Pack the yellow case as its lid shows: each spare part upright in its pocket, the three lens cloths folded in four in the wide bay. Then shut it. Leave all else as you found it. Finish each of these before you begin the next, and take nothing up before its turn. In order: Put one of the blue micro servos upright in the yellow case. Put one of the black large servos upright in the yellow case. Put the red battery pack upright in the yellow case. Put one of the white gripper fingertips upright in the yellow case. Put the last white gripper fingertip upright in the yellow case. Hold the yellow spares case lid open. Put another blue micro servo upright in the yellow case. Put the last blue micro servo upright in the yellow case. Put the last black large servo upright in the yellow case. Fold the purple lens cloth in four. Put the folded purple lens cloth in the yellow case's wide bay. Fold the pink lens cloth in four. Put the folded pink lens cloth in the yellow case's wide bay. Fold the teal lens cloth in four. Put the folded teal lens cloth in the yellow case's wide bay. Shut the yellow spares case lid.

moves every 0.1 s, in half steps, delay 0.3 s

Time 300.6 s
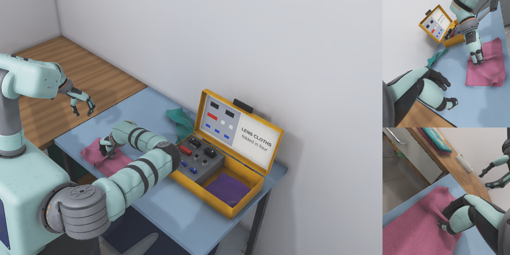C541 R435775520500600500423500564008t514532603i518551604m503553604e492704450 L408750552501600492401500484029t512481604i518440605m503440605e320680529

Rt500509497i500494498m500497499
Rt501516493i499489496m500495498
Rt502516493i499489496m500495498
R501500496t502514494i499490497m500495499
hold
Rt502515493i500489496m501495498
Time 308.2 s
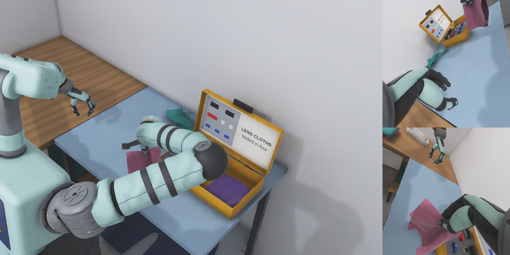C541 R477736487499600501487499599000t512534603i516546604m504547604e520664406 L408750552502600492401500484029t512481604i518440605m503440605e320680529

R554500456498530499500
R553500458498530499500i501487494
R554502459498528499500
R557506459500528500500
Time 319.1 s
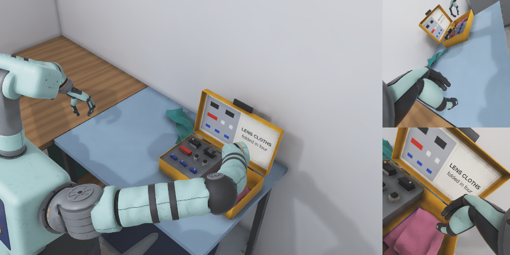C541 R550751484485598509566504575015t513527604i518554605m504554605e524676397 L408750552501600492401500484029t512481604i518440605m503440605e320680529

R475514490488508508500t500497501i500501501
R471518492488508508500t499494502
R471518492485508509500
R472518490485510509500
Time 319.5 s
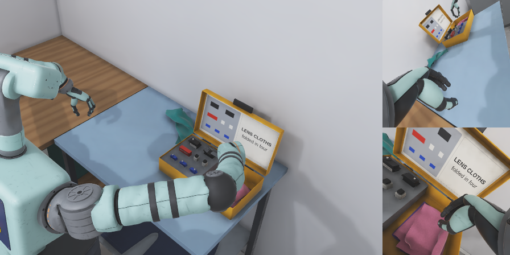C541 R546754482481598503570512571010t513530604i518552605m504552605e524676399 L408750552501600492401500484029t512481604i518440605m503440605e320680529

R470518489487510510500
R472518487487510510500
R473520488488508508500
R474520491488508508500
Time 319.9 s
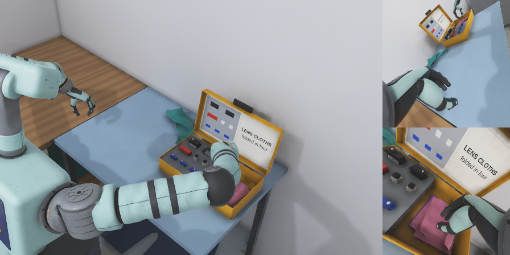C541 R539759480473596494574525563014t513526605i518553605m503553605e523676402 L408750552501600492401500484029t512481604i518440605m503440605e320680529

R479522491491506505500
R486524491495504503500
R492524494
R497522495
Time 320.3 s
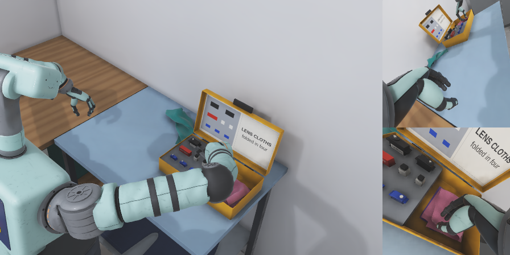C541 R534764478468594488576533557014t513526605i518553605m503553605e523677406 L408750552501600492401500484029t512481604i518440605m503440605e320680529

R498516496
R498510496
R498504499
R498500499
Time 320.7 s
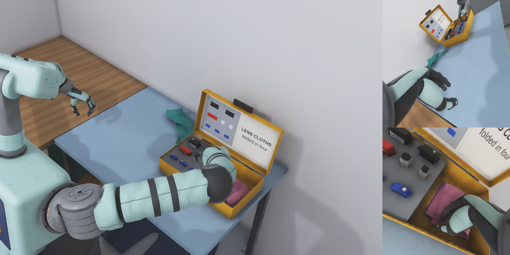C541 R533769478467594488576534556014t513526605i518553605m503553605e523680407 L408750552501600492401500484029t512481604i518440605m503440605e320680529

hold
hold
Rt500504500i500497500m500498500
Rt500506500i500494500m500495500
Rt500506500
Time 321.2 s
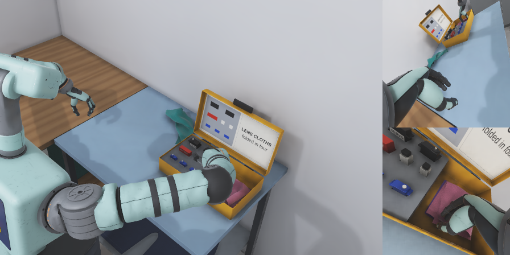C541 R533770478467594488576534556014t513526605i518553605m503553605e523681407 L408750552501600492401500484029t512481604i518440605m503440605e320680529

Rt500506500i500494500m500495500
Rt500505500i500494500m500495500
Rt500506500i500494499m500495500
Rt500506500i500493498m500495500
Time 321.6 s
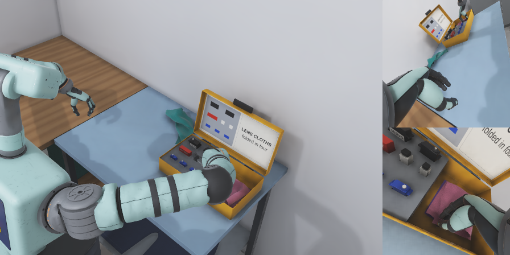C541 R533770478467594488576534556002t513532605i518547606m504548605e523681407 L408750552501600492401500484029t512481604i518440605m503440605e320680529

Rt500507499m500494500
Rt500504499m500493499
Rt500512497m500497498
Rt501518494i499492497m501497497
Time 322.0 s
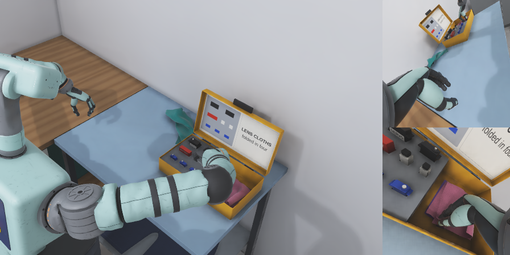C541 R533770478467594488576534556000t513534606i518543606m503543607e523681407 L408750552501600492401500484029t512481604i518440605m503440605e320680529

Rt502523492i498488495m501496497
hold
Ri499487494
Rt503519492i500486494
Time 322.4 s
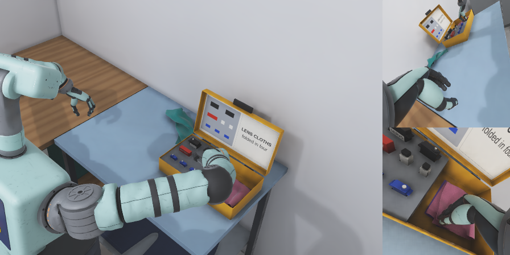C541 R533770478467594488576534556000t512539605i518543606m504541605e523681407 L408750552501600492401500484029t512481604i518440605m503440605e320680529

hold
Ri495490496
Rt502514494
hold
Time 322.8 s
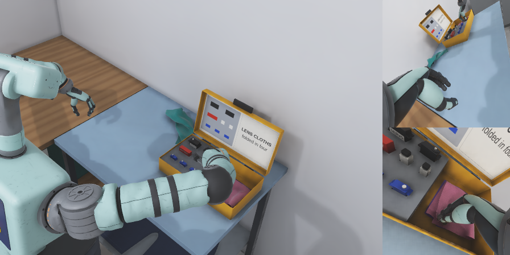C541 R533770478467594488576534556000t513544603i522539604m504541605e523681407 L408750552501600492401500484029t512481604i518440605m503440605e320680529

Ri498490495
hold
hold
Rm500494497
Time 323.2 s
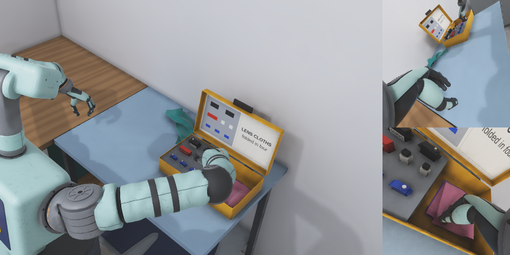C541 R533770478467594488576534556000t511543604i518540605m504541605e523681407 L408750552501600492401500484029t512481604i518440605m503440605e320680529

hold
hold
hold
hold
hold
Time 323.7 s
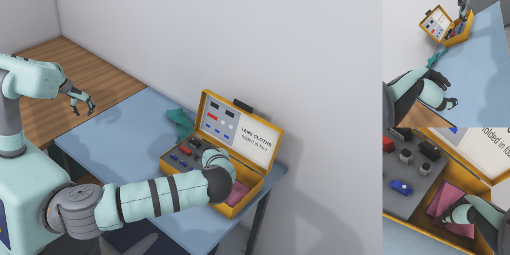C541 R533770478467594488576534556000t510543603i517540604m503541605e523681407 L408750552501600492401500484029t512481604i518440605m503440605e320680529

R498496499
R496494502
R492492504
R492490504
R492490504
R492492504
R493492505
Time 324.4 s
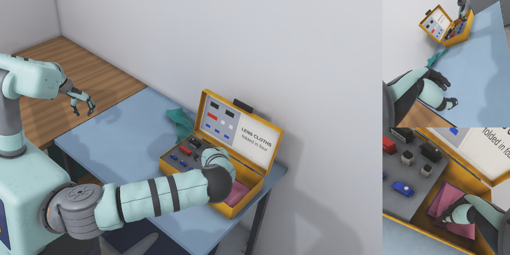C541 R532769479467594488576534556000t510544603i517540604m503541605e523680408 L408750552501600492401500484029t512481604i518440605m503440605e320680529

R495492503
hold
hold
hold
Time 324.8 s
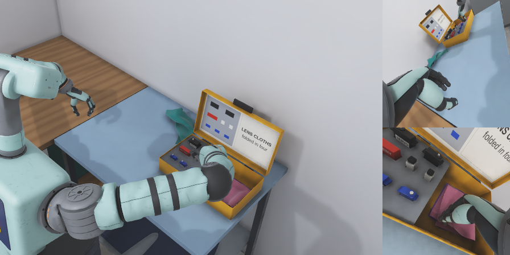C541 R531768480467594488576534556000t510544603i517540604m503541605e522679409 L408750552501600492401500484029t512481604i518440605m503440605e320680529

hold
R494500501
R489504504498500499500e495498519
R488506505
R491504505
R493500502
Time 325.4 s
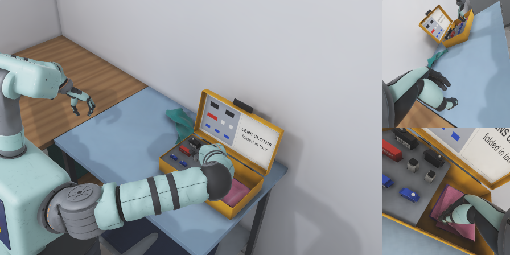C541 R530769481467594487576534556000t510544603i517540604m503541605e522679410 L408750552501600492401500484029t512481604i518440605m503440605e320680529

hold
hold
R500498497
hold
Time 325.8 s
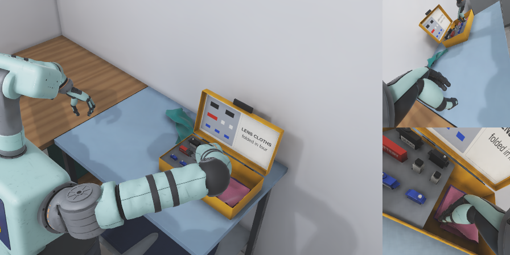C541 R528769482468594487576534555000t510544603i517540604m503541605e522679412 L408750552501600492401500484029t512481604i518440605m503440605e320680529

hold
Rt504514494m501494497
Rt503507497i500495498m501498498
Rt503493500i500505500m500505499
Rt502484501i501512501m501511500
Rt502481501i500514501
Rt502477503i500514501m500508501
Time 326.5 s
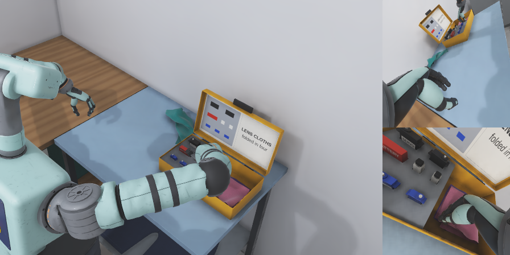C541 R528770482468594487576534555000t511544602i518541604m503544604e522679412 L408750552501600492401500484029t512481604i518440605m503440605e320680529

Rt503478503i499513501
Rt501493501i499503500m500501500
Rt500502500i500498500
hold
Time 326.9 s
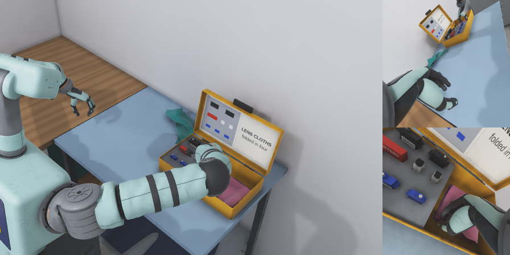C541 R528770482468594487576534555018t513523604i518555605m503553605e522679412 L408750552501600492401500484029t512481604i518440605m503440605e320680529

hold
Rt500502500
hold
R500496497
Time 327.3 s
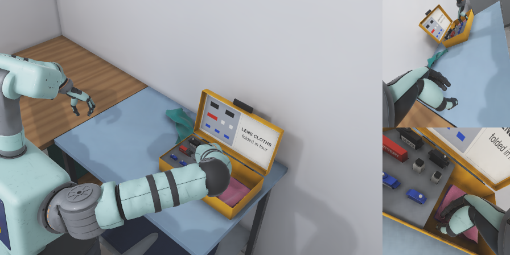C541 R528770482468594487576534555015t513526604i518553605m503553605e522679412 L408750552501600492401500484029t512481604i518440605m503440605e320680529

R500488497
R500476497
R501464498
R501456498
R501454498502500501500
R501454498
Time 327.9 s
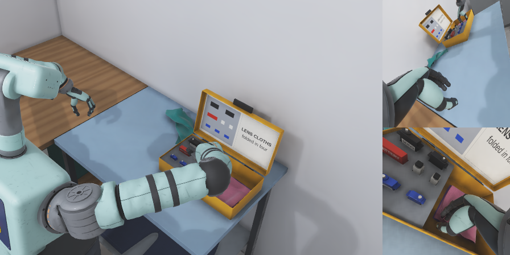C541 R529765482468594487576534556014t513526604i518553605m503553605e522677410 L408750552501600492401500484029t512481604i518440605m503440605e320680529

R501462498
R501472498
R501484498
hold
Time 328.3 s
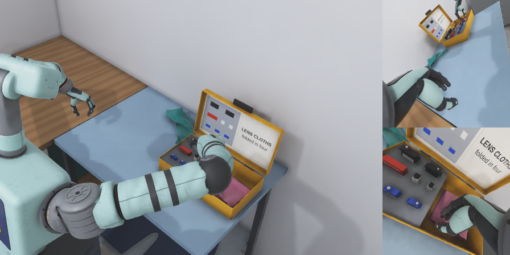C541 R529757482467594488576534556014t513526604i518553605m503553605e521672408 L408750552501600492401500484029t512481604i518440605m503440605e320680529

hold
hold
R498506496
R498516496
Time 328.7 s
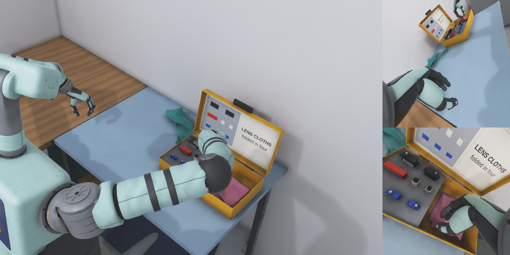C541 R529755482467594488576534556014t513526604i518553605m503553605e521672407 L408750552501600492401500484029t512481604i518440605m503440605e320680529

R497524497
R497532497
R497536497
R495536496
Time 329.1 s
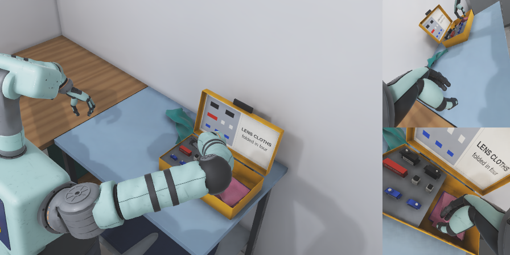C541 R529758482467594487576534556014t513526604i518553605m503553605e522674408 L408750552501600492401500484029t512481604i518440605m503440605e320680529

R497528497
R498518496
R500508497
hold
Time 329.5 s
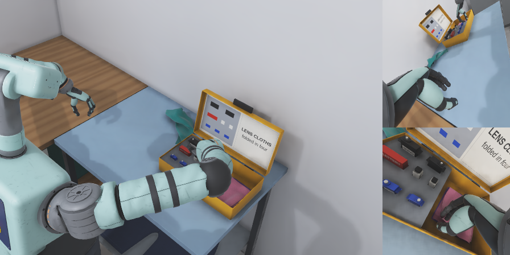C541 R528766482467594487576534556014t513526604i518553605m503553605e522678410 L408750552501600492401500484029t512481604i518440605m503440605e320680529

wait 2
Rm500505500
hold
Rm500505500
Rm500506500
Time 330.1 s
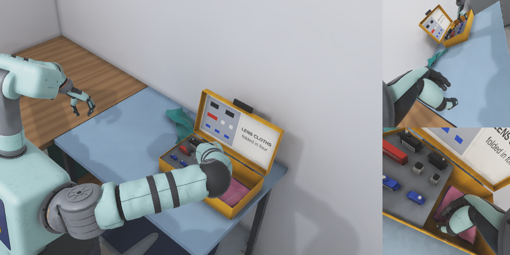C541 R528768482467594488576534556015t513526604i518553605m503553605e522679410 L408750552501600492401500484029t512481604i518440605m503440605e320680529

Rm500506500
Rm500506500
Rm500507500
Rm500507500
